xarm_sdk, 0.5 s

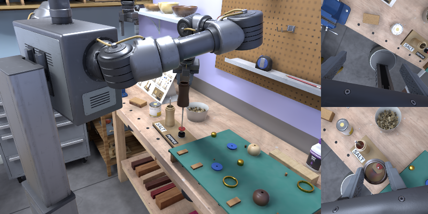R 515 -139 323, 32 28 -90, 65 -76 -1, 44. L 555 289 468, 0 0 -100, 0 -100 0, 110. Base. Camera -319 -783 725, 65 61 -45, 69 -72 1
right.set_servo_cartesian([515.0, -139.2, 323.4, -179.7, -25.2, 40.4])
right.set_gripper_position(338)
left.set_servo_cartesian([554.8, 288.9, 468.0, -180.0, 0.0, 0.0])
left.set_gripper_position(850)
base.move(0.0, 0.0, 0.0)

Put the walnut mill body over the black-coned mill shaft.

right.set_servo_cartesian([514.9, -138.7, 296.5, -180.0, -24.8, 40.6])
right.set_gripper_position(262)
left.set_servo_cartesian([554.6, 289.5, 467.9, -180.0, 0.0, 0.0])
